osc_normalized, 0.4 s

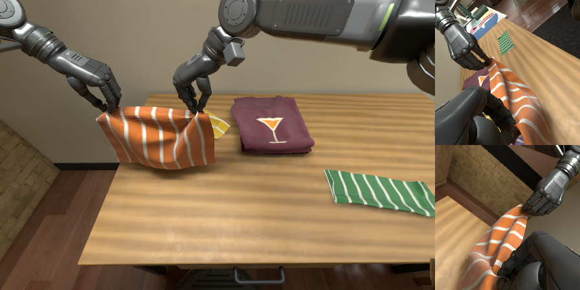R 488 62 1089, 0 1 -100, 1 100 1, 0, tips 16 34 123, 20 47 124, 3 43 124, -13 47 121, -28 50 110. L 489 286 1087, 0 0 -100, 1 100 0, 0, tips 16 -42 123, 21 -56 124, 4 -52 124, -13 -51 122, -27 -53 110. Base. Head 0 46. Camera 122 2 1373, 65 0 -76, 0 -100 0

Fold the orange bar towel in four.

[0.001, -0.003, -0.001, 0.000, 0.000, 0.000, 1.00, 0.000, 0.000, 0.000, 0.000, 0.000, 0.000, 0.000, 0.000, 0.000, 0.000, 0.000, 0.000, 0.000, 0.000, 0.000, 0.000, 0.000, 0.000, 0.000, 0.000, 0.000, 1.00, 0.000, 0.000, 0.000, 0.000, 0.000, 0.000, 0.000, 0.000, 0.000, 0.000, 0.000, 0.000, 0.000, 0.000, 0.000, 0.000, 0.000, 0.000, 0.000, 0.000]
